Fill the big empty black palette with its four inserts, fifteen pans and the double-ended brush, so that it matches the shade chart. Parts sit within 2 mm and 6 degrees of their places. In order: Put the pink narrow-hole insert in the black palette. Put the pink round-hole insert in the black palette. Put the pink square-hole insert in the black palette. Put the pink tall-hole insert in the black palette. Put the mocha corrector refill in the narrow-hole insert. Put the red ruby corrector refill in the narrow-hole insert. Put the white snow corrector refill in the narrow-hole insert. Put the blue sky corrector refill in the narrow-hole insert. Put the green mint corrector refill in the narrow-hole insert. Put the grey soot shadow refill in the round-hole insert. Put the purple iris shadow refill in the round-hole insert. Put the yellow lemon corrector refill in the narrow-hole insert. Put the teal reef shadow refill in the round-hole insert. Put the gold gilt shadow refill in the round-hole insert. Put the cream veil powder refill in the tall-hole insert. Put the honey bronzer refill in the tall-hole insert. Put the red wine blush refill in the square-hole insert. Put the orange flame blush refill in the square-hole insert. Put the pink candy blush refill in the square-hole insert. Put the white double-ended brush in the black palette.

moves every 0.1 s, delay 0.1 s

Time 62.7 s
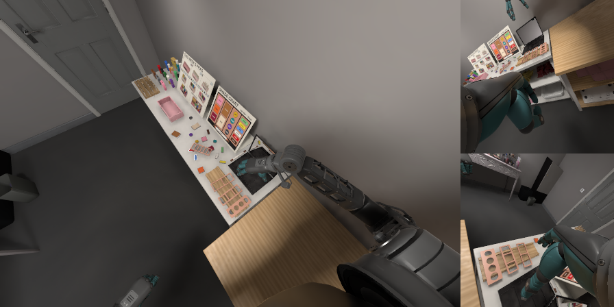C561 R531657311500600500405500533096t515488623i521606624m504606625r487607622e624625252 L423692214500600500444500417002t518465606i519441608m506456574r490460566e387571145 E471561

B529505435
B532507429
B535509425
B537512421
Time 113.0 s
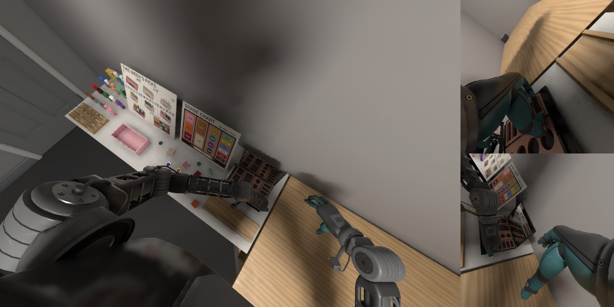C569 R582657248500600500482500598096t515488623i521606624m504606625r487607622e575625137 L539722264510598517417499556023t517480607i517427607m506455563r490457556e433640279 E535569

L501502502491500506500t500498500i500501500
Lt500501500i500499500
Lt499503500i499497500
Lt499504500
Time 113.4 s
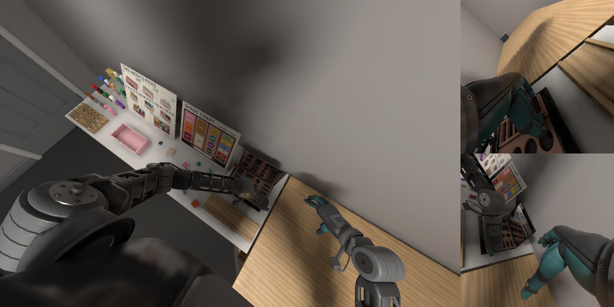C569 R582657248500600500482500598096t515488623i521606624m504606625r487607622e575625137 L540722264506599509417500556025t516481606i517426606m506455563r490457556e436639282 E535569

Li500498500
L499500500
L499496500t501501500i500498501
L499492500t501501500
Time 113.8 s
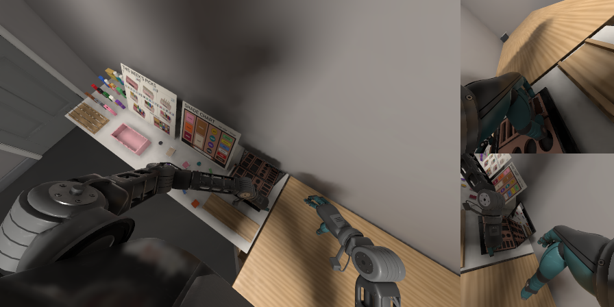C569 R582657248500600500482500598096t515488623i521606624m504606625r487607622e575625137 L539722264505599509417499556028t515483607i516424606m506455563r490457556e436639282 E535569

L500492501m500501503r500501502
Lm500501506r500502506
Lr500502508
Lm500500506r500502506
